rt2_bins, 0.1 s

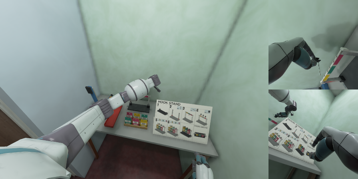R 471 -205 123, 86 -1 -51, 51 -1 86, 15, tips 21 33 153, 23 83 154, 8 54 93. L 918 270 260, 10 67 -74, -99 1 -13, 0, tips 22 -44 153, 25 -72 155, 9 -55 79. Base. Head 23 32. Camera 121 34 743, 78 33 -53, 39 -92 0

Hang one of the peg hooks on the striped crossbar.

0 128 128 128 128 128 128 222 128 128 128 128 128 128 128 128 128 121 143 125 129 127 141 255 128 128 128 128 128 128 128 128 128 128 128 128 128 128
